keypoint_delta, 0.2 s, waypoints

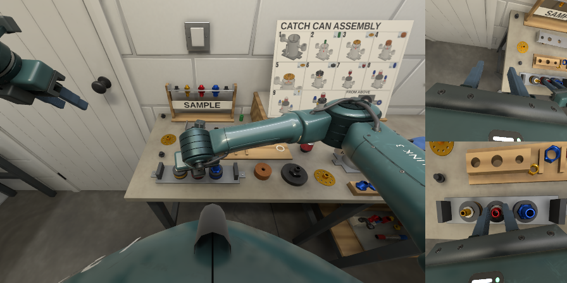R -48 418 297, -8 90 42, 98 0 19, 27. L -347 208 332, 4 87 49, 100 1 -10, 50. Base. Head 0 46. Camera 471, 0 72 70, 100 0 0

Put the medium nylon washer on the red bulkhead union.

R499500500495500499509500501 L501500500 B499500500 E499500
